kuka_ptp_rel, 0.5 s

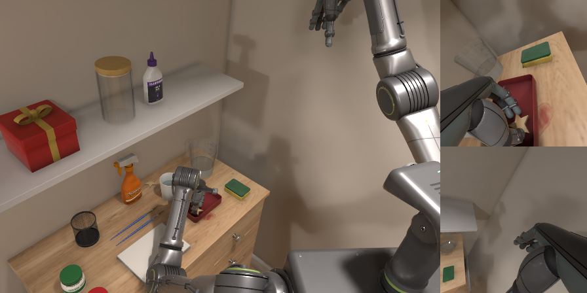R joints 124 12 31 14 -115 22, 710 -12 1571, 0 0 -100, 100 0 0, 114, tips 18 -13 147, 25 124 148, 5 125 149, -15 125 145, -33 123 122. L joints 29 25 102 30 -96 1, 674 324 886, -9 2 -100, -96 26 9, 26, tips 17 -33 149, 29 -75 150, 8 -79 150, -12 -50 67, -26 -50 61. Torso joints 737. Camera -246 383 1885, 79 -11 -60, -8 -99 8

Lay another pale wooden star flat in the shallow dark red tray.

R: PTP_REL {A1 0.05, A2 -0.01, A3 -0.17, A4 -0.01, A5 0.11, A6 -0.03}
L: PTP_REL {A1 -0.09, A2 -0.15, A3 -0.38, A4 -0.17, A5 0.40, A6 -0.25}
L: GRIP(12.0)
L: SET_ring({ring_x -0.9, ring_y -0.8, ring_z 0.4})
